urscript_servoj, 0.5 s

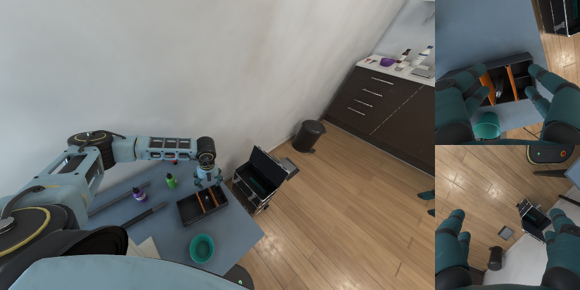R joints 18 107 -6 110 -70 97 108, 369 -434 1195, 0 0 -100, 0 100 0, 112, tips 19 -66 131, 19 66 131, -19 66 131, -19 -66 131. L joints 64 46 -90 109 -113 79 4, 411 157 909, 0 0 -100, 49 -87 0, 56, tips 19 36 131, 19 -36 131, -19 -35 131, -19 35 131. Torso joints 802. Base. Head 18 48. Camera 128 23 1500, 63 21 -74, 31 -95 0
servoj([0.3190, 1.8649, -0.0972, 1.9219, -1.2258, 1.6863, 1.8810]) # right
rq_move(0) # right
set_thumb([0.019, -0.066, 0.131]) # right
set_index([0.019, 0.066, 0.131]) # right
set_middle([-0.019, 0.066, 0.131]) # right
set_ring([-0.019, -0.066, 0.131]) # right
servoj([1.1244, 0.8068, -1.5631, 1.8976, -1.9699, 1.3776, 0.0667]) # left
rq_move(128) # left
set_thumb([0.019, 0.036, 0.131]) # left
set_index([0.019, -0.036, 0.131]) # left
set_middle([-0.019, -0.035, 0.131]) # left
set_ring([-0.019, 0.035, 0.131]) # left
set_torso([0.802])
set_base([0.000, 0.000, 0.0000])
set_head([0.3122, 0.8386])

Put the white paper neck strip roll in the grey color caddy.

servoj([1.2148, 0.8113, -1.5507, 1.4444, -1.7922, 1.3076, -1.1205]) # left
rq_move(126) # left
set_thumb([0.019, 0.036, 0.132]) # left
set_index([0.019, -0.037, 0.131]) # left
set_middle([-0.019, -0.036, 0.131]) # left
set_ring([-0.019, 0.036, 0.132]) # left
set_base([0.000, 0.000, -0.0004])
